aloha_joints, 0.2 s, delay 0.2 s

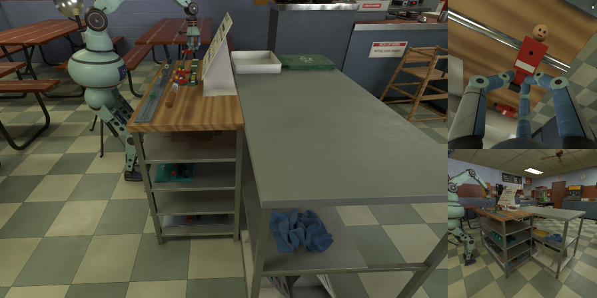R joints -22 40 86 -14 50 -52, 518 184 912, 2 -14 -99, 12 98 -13, 11, tips 0 -23 146, 12 6 142, 1 5 143. Torso joints 288. Base. Camera 662 -1657 1332, 3 83 -56, 100 -3 0
[-0.392, 0.693, 1.502, -0.238, 0.879, -0.901, 0.08, 0.000, -0.023, 0.146, 0.012, 0.006, 0.142, 0.001, 0.005, 0.143, 0.288, 0.000, 0.000, 0.000]

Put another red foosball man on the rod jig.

[-0.231, 0.628, 1.622, -0.238, 0.798, -1.050, 0.00, 0.000, -0.003, 0.136, -0.005, -0.003, 0.131, 0.018, -0.011, 0.126, 0.288, 0.000, 0.000, 0.000]
